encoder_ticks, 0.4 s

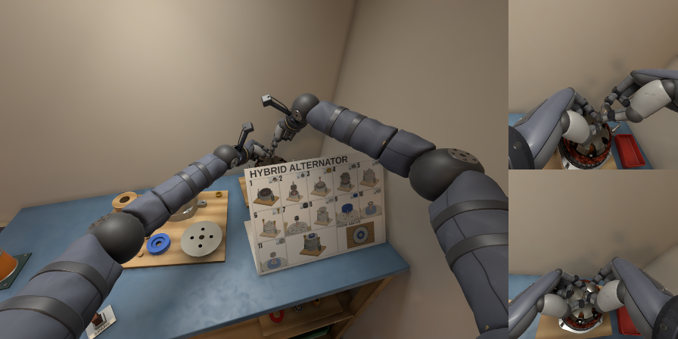R joints 91 28 -85 64 68 -59 62, 756 -144 210, 8 33 -94, 97 -25 0, 2, tips 15 34 124, 16 59 126, 6 45 62, -11 43 56, -22 42 51. L joints 70 3 -67 51 53 -28 81, 757 -134 173, 14 -85 -50, -98 -17 1, 3, tips 15 -34 123, 16 -58 125, 7 -45 63, -10 -43 56, -22 -42 51. Torso joints 714. Base. Camera 141 -11 579, 79 -8 -61, -10 -99 0
3084,2362,1085,2777,2822,1373,2755,2,15,34,124,16,59,126,6,45,62,-11,43,56,-22,42,51,2850,2082,1283,2634,2647,1731,2966,3,15,-34,123,16,-58,125,7,-45,63,-10,-43,56,-22,-42,51,714,0,0,2048

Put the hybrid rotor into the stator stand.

3085,2370,1085,2796,2818,1368,2767,0,23,70,106,25,20,103,6,45,62,-11,43,56,-22,42,51,2844,2092,1287,2655,2628,1728,2984,0,24,-68,106,24,-25,106,6,-45,63,-10,-43,56,-22,-42,51,714,0,0,2048
